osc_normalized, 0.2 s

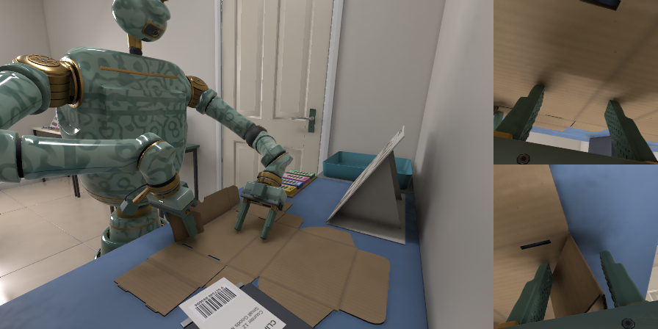R 408 -107 29, -1 35 -94, -100 -4 0, 52. L 537 1 18, 4 -66 -75, 100 5 0, 66. Base. Camera 841 -467 328, -55 80 -24, 82 57 2

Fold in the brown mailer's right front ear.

[0.000, -0.004, -0.002, 0.000, 0.000, 0.000, 0.77, 0.000, 0.000, 0.000, 0.000, 0.000, 0.000, -0.21, 0.000, 0.000, 0.000]
